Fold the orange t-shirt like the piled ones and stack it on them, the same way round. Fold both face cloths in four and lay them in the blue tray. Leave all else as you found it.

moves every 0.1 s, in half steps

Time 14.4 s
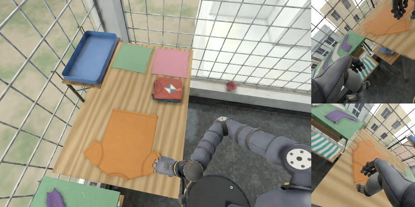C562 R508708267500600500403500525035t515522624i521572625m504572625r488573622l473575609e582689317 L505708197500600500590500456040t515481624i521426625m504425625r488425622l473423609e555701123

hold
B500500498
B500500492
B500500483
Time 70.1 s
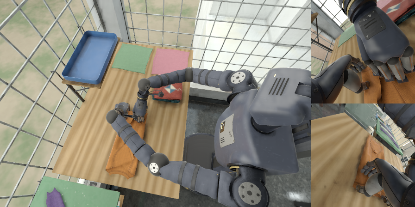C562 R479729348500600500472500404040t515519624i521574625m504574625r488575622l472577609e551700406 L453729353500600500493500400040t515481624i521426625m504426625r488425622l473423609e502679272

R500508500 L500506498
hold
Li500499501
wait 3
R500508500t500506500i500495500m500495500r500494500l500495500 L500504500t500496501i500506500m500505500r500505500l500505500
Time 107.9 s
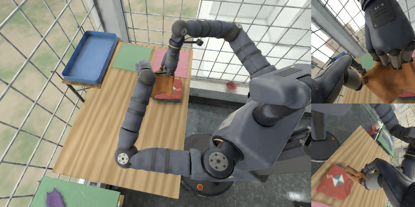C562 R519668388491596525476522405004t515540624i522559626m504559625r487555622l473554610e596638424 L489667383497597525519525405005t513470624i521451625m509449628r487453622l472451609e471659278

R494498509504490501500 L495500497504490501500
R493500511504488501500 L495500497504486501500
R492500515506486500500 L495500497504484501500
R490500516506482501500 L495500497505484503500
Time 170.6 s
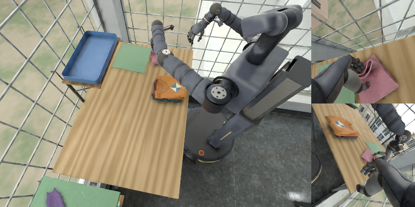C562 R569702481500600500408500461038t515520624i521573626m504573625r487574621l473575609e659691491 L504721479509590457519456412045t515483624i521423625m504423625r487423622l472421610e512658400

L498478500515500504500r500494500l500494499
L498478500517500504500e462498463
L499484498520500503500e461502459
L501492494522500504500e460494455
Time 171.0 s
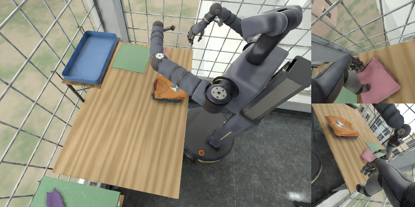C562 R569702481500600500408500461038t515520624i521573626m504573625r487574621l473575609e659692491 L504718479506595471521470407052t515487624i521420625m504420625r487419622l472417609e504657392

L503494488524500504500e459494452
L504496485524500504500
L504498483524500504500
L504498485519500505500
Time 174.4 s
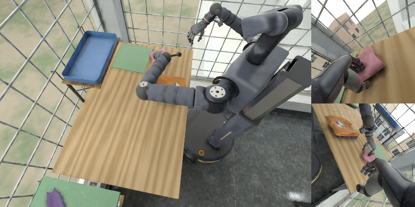C562 R569702481500600500408500461038t515520624i521573626m504573625r487574621l473575609e659691491 L508728460495599516527516405039t515480624i521426625m504426625r487426622l472424609e486667356

L499502506i500504500m500504500r500505500l500506500
L499502506t500496500i500504500m500505500r500506500l501506500
L499502506t500496500r500506500l501506500
L498502508t500496500i500503500m500504500r500506500
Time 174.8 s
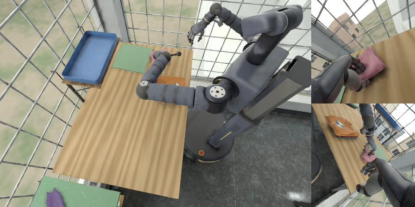C562 R569702481500600500408500461038t515520624i521573626m504573625r487574621l473575609e659691491 L507728461495599515527516405028t515474624i521430625m504432625r487432622l473432609e486667357

L498502508t500496500i500503500m500504500r500506500l500504500
L498502508t500496500i500503501m500504501r500506500l500504500
L498502508t500496500i500502501m500504501r500506499l500504500
L498502508t500496500i500503501m500504501r500507499l500504500
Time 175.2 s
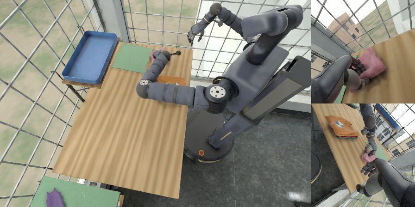C562 R569701481500600500408500461038t515520624i521573626m504573625r487574621l473575609e659691491 L507728463496599515527516405018t515470624i521436625m504438625r487439622l473437609e486667358

L499502506t500495500i500504500m500505500r500506499l500504500
Lt500495500i500504500m500505500r500505500l500504500
L500504502t500494500i500505500m500505500r500505500l500504500
Lt500493499i500505500m500505500r500505500l500504500
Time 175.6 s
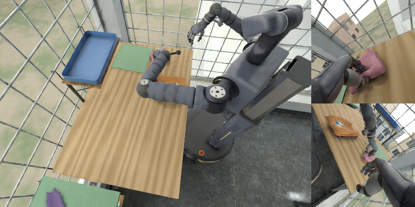C562 R569701481500600500408500461038t515520624i521573626m504573625r487574621l473575609e659691491 L507728464495599516527516405012t515468625i521440625m504442626r487445622l473442609e486666359

Lt500492499i500505500m500506500r500506500l500504500
Lt501496499i500506500m500507500r500506500l500504500
Li500507500m500502499r500506500l500504500
Li500508499l500504500
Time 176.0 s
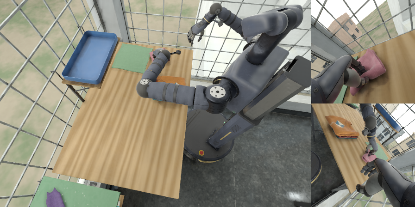C562 R569701481500600500408500461038t515520624i521573626m504573625r487574621l473575609e659691491 L507727464495599516527516405010t515469626i521443627m504445627r487451622l472447609e486666359

Li500510498l500504500
Lt501487496i500508497m500505498
Lt502474491i499514494m501508497r501501499
Lt504463484i498519491m501511495
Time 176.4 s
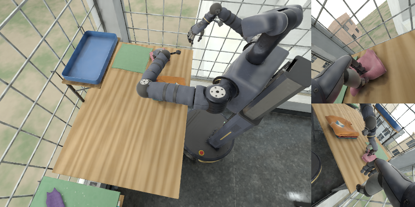C562 R569702481500600500408500461038t515520624i521573626m504573625r487574621l473575609e659691491 L507727464495599516527516405007t515468625i521446626m504445626r487452622l472451609e486666359

Lt505461482i498521490m501511495
hold
L500504498
L500502498
L500498500
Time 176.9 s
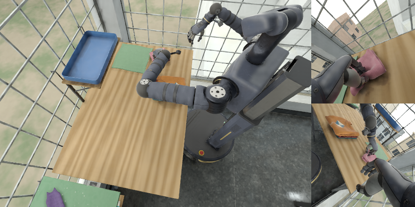C562 R569702481500600500408500461038t515520624i521573626m504573625r487574621l473575609e659691491 L507727464495599516527516405005t515466625i522446626m504446626r488452622l472451609e486666359

L500494500500500500500
L500490500m500511494e498490500
L500486500502498500500e498488500
L502482500504498501500
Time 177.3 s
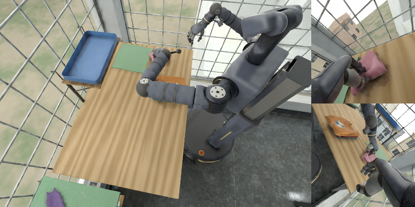C562 R569701481500600500408500461038t515520624i521573626m504573625r487574621l473575609e659691491 L507725464495599516528517405004t515466625i522446626m503446625r488452622l472451609e486665359

L502476500m502511495
L500472500504498501500
L500470498506498501500
L499468496508496502500i497522490
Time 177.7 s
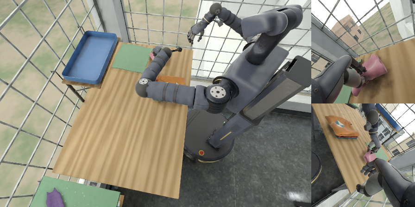C562 R569702481500600500408500461038t515520624i521573626m504573625r487574621l473575609e659691491 L507719464494598520529521407004t515465625i522446626m504446626r488452622l472451609e485663358

L498462493510494502500
L495458488512490503500
L491454485513488505500
L490454483513486505500e495490480
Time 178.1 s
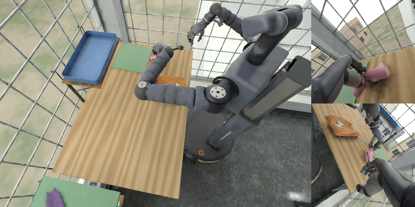C562 R569702481500600500408500461038t515520624i521573626m504573625r487574621l473575609e659691491 L505709462489595528535530411004t515465625i522445627m504446626r488452622l472451609e484663354

L490452483513486505500e495488480
L489452485511486505500e496488484
L487454484511486505500
L487458484509488504500t505464483
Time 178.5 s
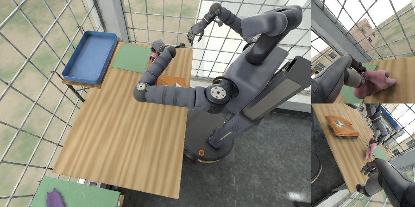C562 R569702481500600500408500461038t515520624i521573626m504573625r487574621l473575609e659692491 L503699458482592535543539419004t515465625i522445627m504445626r488452622l472451609e483660350

L487460486509488506500
L489464487507488506500
L488466489507488504500m501513494
L490470489505490503500
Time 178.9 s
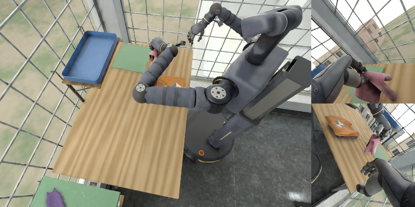C562 R569702481500600500408500461038t515520624i521573626m504573625r487574621l473575609e659692491 L500691456476589538548545425004t514464624i523445627m505445627r488452622l472451609e483659348

L492478492505492503500
L495488495
hold
hold
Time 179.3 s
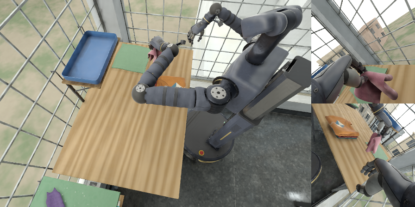C562 R569702481500600500408500461038t515520624i521573626m504573625r487574621l473575609e659692491 L499689455474588539549547427004t514464624i523445627m505444627r488452622l472451609e483658347

hold
hold
hold
hold
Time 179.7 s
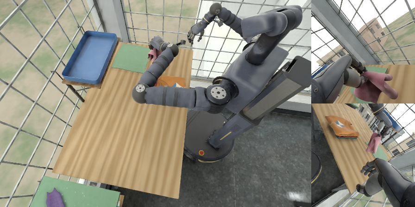C562 R569702481500600500408500461038t515520624i521573626m504573625r487574621l473575609e659692491 L499689455474588539549547427004t514464624i523445627m505444627r488452622l472451609e483658347

hold
hold
hold
hold
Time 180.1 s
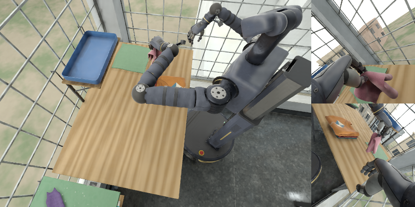C562 R569702481500600500408500461038t515520624i521573626m504573625r487574621l473575609e659692491 L499689455474588539549547427004t514464624i523445627m505444627r488452622l472451609e483658347

hold
hold
hold
hold
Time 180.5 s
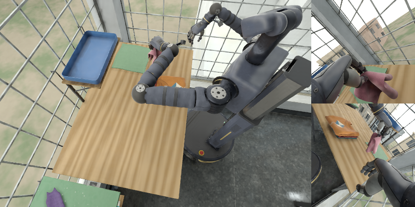C562 R569702481500600500408500461038t515520624i521573626m504573625r487574621l473575609e659692491 L499689455474588539549547427004t514464624i523445627m505444627r488452622l472451609e483658347

hold
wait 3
L499490498500498500500
L497482495502496500500e500486500
L496476493502496500500
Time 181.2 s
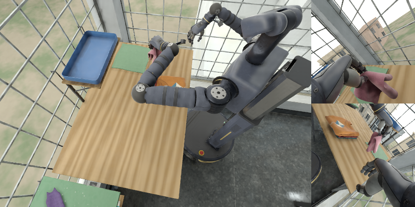C562 R569702481500600500408500461038t515520624i521573626m504573625r487574621l473575609e659691491 L498687454473588539550547428004t514464624i523445627m505444627r488452622l472451609e483657347

L494474492501496502500
L492472492503494503500
L492470492503494503500
L492466492504492501500
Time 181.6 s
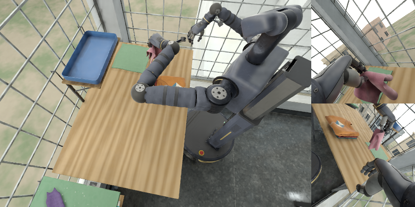C562 R569702481500600500408500461038t515520624i521573626m504573625r487574621l473575609e659691491 L496680452470587540552550431004t514464624i523445627m505444627r488452622l472451609e483654346

L490462489502492500500m500514493
L488460489503492503500
L486460488503492503500e500474492
L484458490503490503500
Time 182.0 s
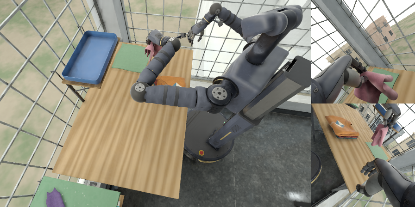C562 R569702481500600500408500461038t515520624i521573626m504573625r487574621l473575609e659692491 L494673450467585540555552435004t514464624i523445627m505444627r488452622l472451609e483650345

L480456489503490505500
L480454489503490505500
L479454486505488503500
L477454486505488503500
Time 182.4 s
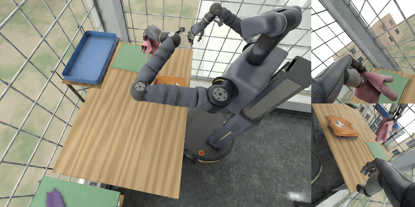C562 R569702481500600500408500461038t515520624i521573626m504573625r487574621l473575609e658692491 L489662447460583539559556442004t513464624i523445627m505444628r487452622l472451609e483645343

L475452485503488505500
L475450485503488505500
L474448487505488505500e501476494
L470446486505486505500e503472497
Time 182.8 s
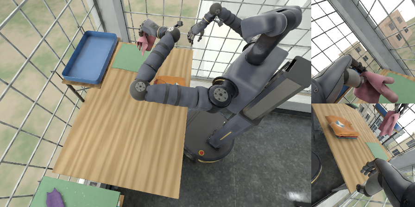C562 R569701481500600500408500461038t515520624i521573626m504573625r487574621l473575609e658692491 L483652445455581538562559448004t513463624i523445627m505444628r487452622l472451609e483642342

L467444483505484505500t507465483e503474495
L465442485505484505500e503478495
L460440486504484507500e505476497
L456438485504484507500
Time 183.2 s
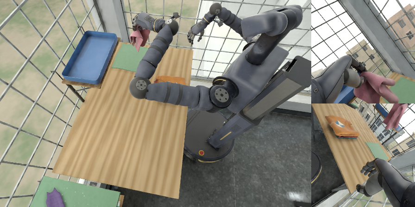C562 R569702481500600500408500461038t515520624i521573626m504573625r487574621l473575609e659691491 L474638441446577534565564459004t512463624i523445627m505443628r487452622l472451609e484635341

L454440484504484507500
L452442486504484507500
L450446487504484507500
L447452489504484509500
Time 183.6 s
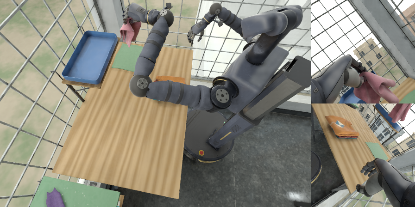C562 R569702481500600500408500461038t515520624i521573626m504573625r487574621l473575609e659691491 L464627438440574530566567467004t511463624i523445627m505443628r487451622l472451609e485632341

L447458489504484509500e504484501
L445468488502486507500e503486497
L443476489504486507500
L440486491504488507500
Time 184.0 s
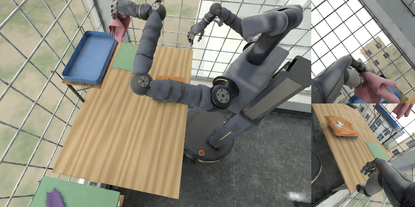C562 R569701481500600500408500461038t515520624i521573626m504573625r487574621l473575609e659691491 L452619435433570525566572476004t511463624i523446627m505443628r487451622l472451609e486630342

L436490494502488509500
L430492492502488509500
L429492494502488507500
L429492496502488507500
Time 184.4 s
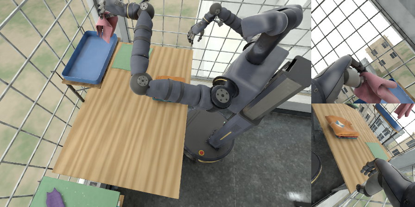C562 R569702481500600500408500461038t515520624i521573626m504573625r487574621l473575609e659691491 L437617434428566520564575483004t510463624i523446627m505442628r487451622l472451609e485631343

L430494499502490509500e501502513
L434496500502492507500e501502511
L438496501502494507500e502498517
L446500503
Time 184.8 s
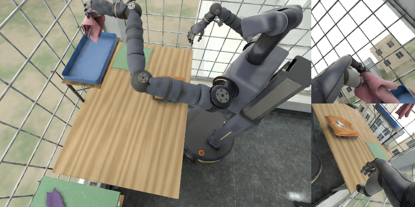C562 R569702481500600500408500461038t515520624i521573626m504573625r487574621l473575609e659691491 L422616433423562515561578488004t510463624i523446627m505442628r487451623l472451609e486632346

L453500505501498504500
L458504504
L460508502501498504500
L464510503
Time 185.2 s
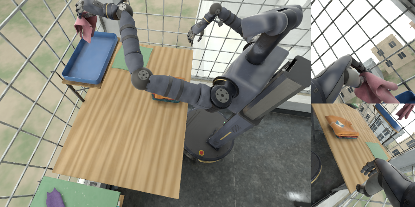C562 R569702481500600500408500461038t515520624i521573626m504573625r487574621l473575609e659691491 L412617434422561514560579489003t510463624i523446627m505442629r487451623l472451609e486633350

L468512504
L470514503501500502500
L472516503
L476516504501498502500
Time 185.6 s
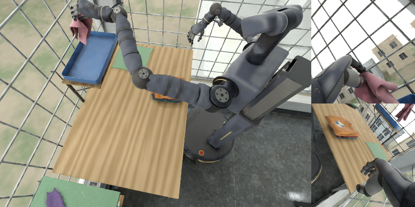C562 R569702481500600500408500461038t515520624i521573626m504573625r487574621l473575609e659691491 L405620435421560515559580489003t510462624i523446627m505442629r487451623l472451609e486635352

L478516505
L481516503
L484514504
L487510503500500502500
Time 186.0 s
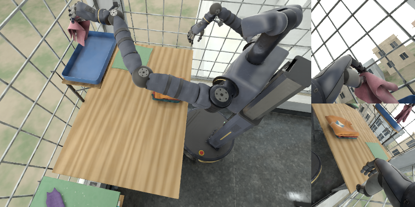C562 R569702481500600500408500461038t515520624i521573626m504573625r487574621l473575609e659691491 L401624436421559514558581490003t510462624i523446627m505442629r487451623l472451609e486637355

L489508501
L494506500
hold
hold
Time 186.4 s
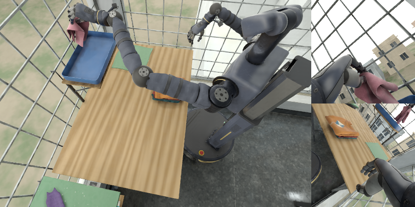C562 R569702481500600500408500461038t515520624i521573626m504573625r487574621l473575609e659691491 L399625436420559514558581490003t510462624i523446627m505442629r487451623l472451609e486637356

hold
hold
hold
hold
L502502500
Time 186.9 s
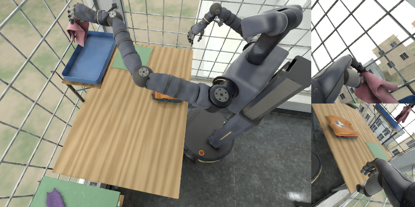C562 R569702481500600500408500461038t515520624i521573626m504573625r487574621l473575609e659691491 L399625436420559514558581490003t510462624i523446627m505442629r487451623l472451609e486637356

L502506500
L502510499
L504512499
L507514498
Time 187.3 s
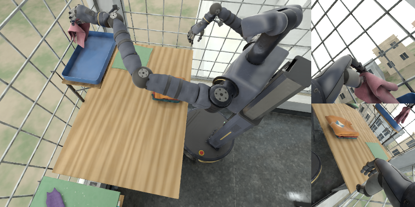C562 R569702481500600500408500461038t515520624i521573626m504573625r487574621l473575609e659691491 L400627436420559514558581490003t510462624i523446627m505442629r487451623l472451609e486639355

L509516498
L509518498e496504491
L511520499e497504489
L513520497e497504487
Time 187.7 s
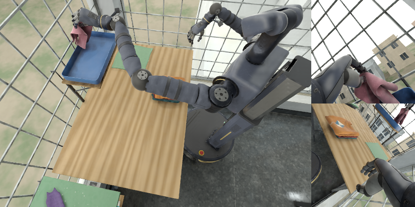C562 R569701481500600500408500461038t515520624i521573626m504573625r487574621l473575609e659691491 L402631436420559514558581490003t510462624i523446627m505442629r487451623l472451609e485640353

L515522498500500498500
L519522497499500496500
L522524495500500494500
L524524496500500494500
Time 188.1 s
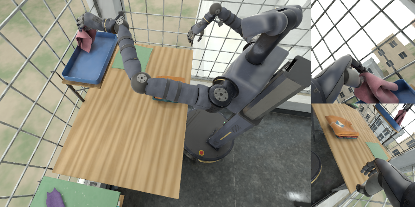C562 R569702481500600500408500461038t515520624i521573626m504573625r487574621l473575609e659691491 L406636435422561514560579490003t510462624i523446627m505442629r487451623l472451609e484641350

L524524496498500493500
L522526495498500491500
L522526495499500489500
L519526497499500489500
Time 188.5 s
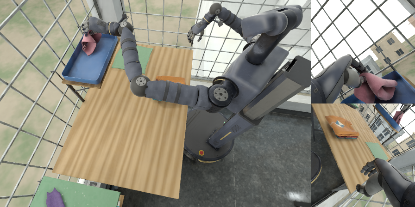C562 R569702481500600500408500461038t515520624i521573626m504573625r487574621l473575609e659691491 L411642434426566513565575489003t510463624i523446627m505442628r487451623l472451609e483643347

L517524496497500487500
L517524498497500487500
L515522498497500487500
L513520497497500487500
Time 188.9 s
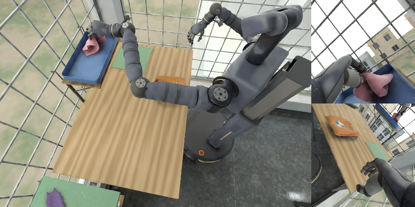C562 R569702481500600500408500461038t515520624i521573626m504573625r487574621l473575609e659691491 L415648434432573512571569487004t510463624i523446626m505442628r487451623l472451609e483644346

L511518497497500487500
L509516498499500487500
L506512500499500489500t509465483
L504506499
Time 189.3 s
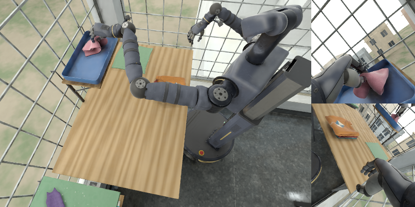C562 R569702481500600500408500461038t515520624i521573626m504573625r487574621l473575609e659691491 L417651433439578511577562486004t510463624i522447626m505443628r487451622l472451609e483644346

L502502500
hold
hold
L499504498499500498500
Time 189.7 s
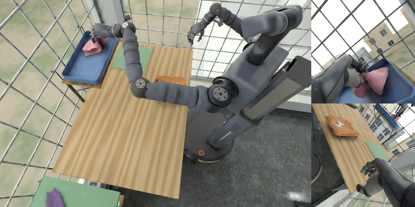C562 R569702481500600500408500461038t515520624i521573626m504573625r487574621l473575609e659691491 L417652433440579511578561486004t510463624i522447626m505443628r487451622l472451609e483644346

L499506498500500494500e501494496
L499510496500500492500e500490500
L499510496498500491500e500498498
L499512496497500489500e501498502
